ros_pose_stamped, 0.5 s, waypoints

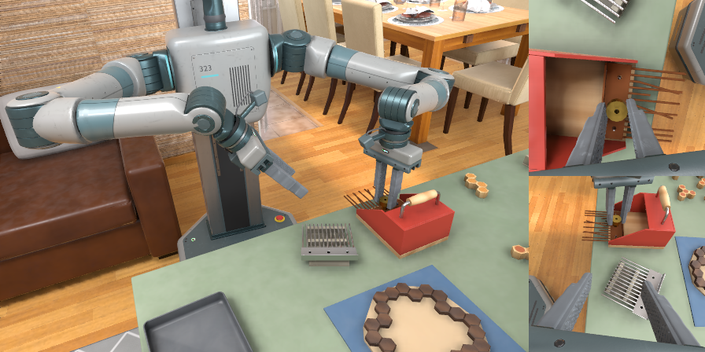R 590 47 174, 1 64 -76, 100 -1 0, 71. L 576 294 46, 0 0 -100, -93 -36 1, 29. Camera 1260 -182 653, -81 20 -55, 28 96 -7
right_pose: {position: {x: 0.5902, y: 0.0471, z: 0.1740}, orientation: {x: -0.668, y: -0.660, z: -0.243, w: 0.242}}
right_gripper: {position: 0.0714}
left_pose: {position: {x: 0.5757, y: 0.2944, z: 0.0456}, orientation: {x: 0.826, y: -0.564, z: -0.001, w: 0.003}}
left_gripper: {position: 0.0289}

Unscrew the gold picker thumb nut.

right_pose: {position: {x: 0.5900, y: 0.0473, z: 0.1730}, orientation: {x: -0.670, y: -0.659, z: -0.243, w: 0.243}}
left_pose: {position: {x: 0.5753, y: 0.2938, z: 0.0444}, orientation: {x: 0.826, y: -0.563, z: -0.001, w: 0.003}}
left_gripper: {position: 0.0439}
